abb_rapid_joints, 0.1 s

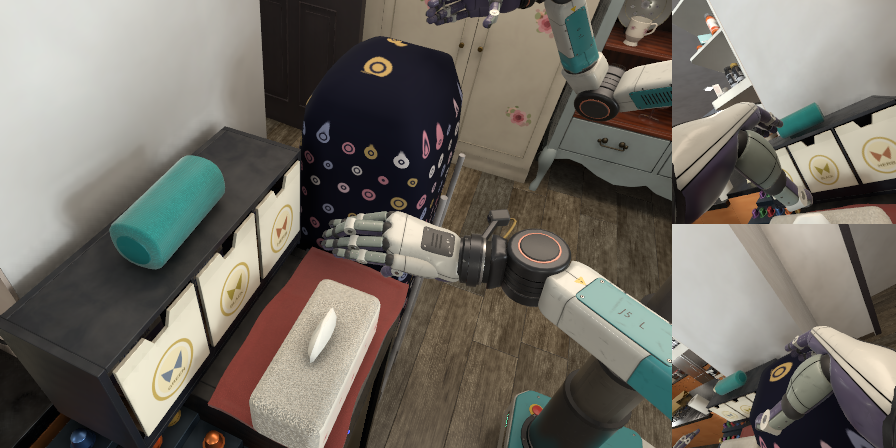R joints 44 28 -13 113 -126 67 -99, 581 -89 459, 23 93 -29, 97 -25 -3, 93, tips 15 -10 122, 21 103 119, 4 105 123, -13 105 119, -28 101 98. L joints 17 76 -29 117 -9 -42 98, 568 387 288, 71 -2 -70, -68 -27 -68, 93, tips 15 10 122, 21 -103 119, 4 -105 123, -13 -105 119, -28 -101 99. Torso joints 550. Camera 444 827 763, 26 -68 -69, -91 -40 6
T_ROB_R: MoveAbsJ [44.2,28.3,-13.2,113.1,-125.5,66.9,-99.1], vmax, fine, tool0;
T_ROB_R: g_MoveTo 93.1;
T_ROB_R: Set_thumb [14.8,-9.7,122.0];
T_ROB_R: Set_index [21.3,103.4,119.1];
T_ROB_R: Set_middle [3.9,105.1,122.9];
T_ROB_R: Set_ring [-12.6,105.4,119.5];
T_ROB_R: Set_little [-28.4,101.5,98.4];
T_ROB_L: MoveAbsJ [17.4,76.3,-28.8,117.4,-8.7,-41.9,98.4], vmax, fine, tool0;
T_ROB_L: g_MoveTo 93.1;
T_ROB_L: Set_thumb [14.5,9.6,122.0];
T_ROB_L: Set_index [21.1,-103.1,119.2];
T_ROB_L: Set_middle [3.9,-104.6,123.0];
T_ROB_L: Set_ring [-12.7,-105.2,119.3];
T_ROB_L: Set_little [-28.1,-101.1,98.7];
Set_torso [549.8];

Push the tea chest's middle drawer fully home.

Stop;
